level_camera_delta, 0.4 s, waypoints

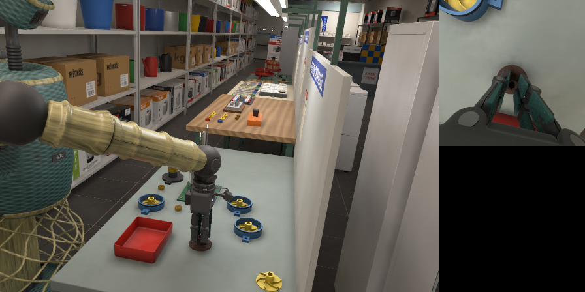R -14 577 891, 0 100 0, -19 0 -98, 19. Base. Camera 1359, 2 32 95, 100 -7 0

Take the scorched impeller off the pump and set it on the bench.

R500503500500500500517
